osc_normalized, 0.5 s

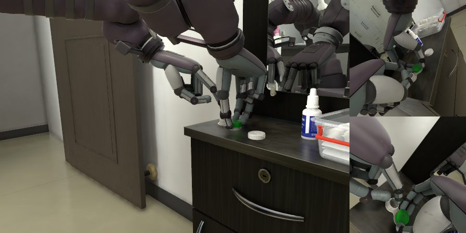R 675 -433 641, 2 2 -100, 99 -16 2, 22, tips 16 25 139, 24 63 140, 6 62 140, -9 37 58, -23 36 52. L 679 -330 643, 7 -18 -98, -39 90 -19, 0, tips 35 -88 105, 29 -117 140, 5 -31 67, -9 -29 61, -21 -31 56. Camera 92 -680 789, 81 54 -21, 55 -84 -4

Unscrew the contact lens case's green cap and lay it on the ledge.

[0.000, 0.000, 0.000, 0.000, 0.000, 0.000, 0.86, 0.000, 0.000, 0.000, 0.000, 0.000, 0.000, 0.000, 0.000, 0.000, 0.000, 0.000, 0.000, 0.000, 0.000, 0.000, 0.004, -0.001, -0.042, 0.000, 0.000, 0.000, 1.00, 0.000, 0.000, 0.000, 0.000, 0.000, 0.000, 0.000, 0.000, 0.000, 0.000, 0.000, 0.000, 0.000, 0.000, 0.000]
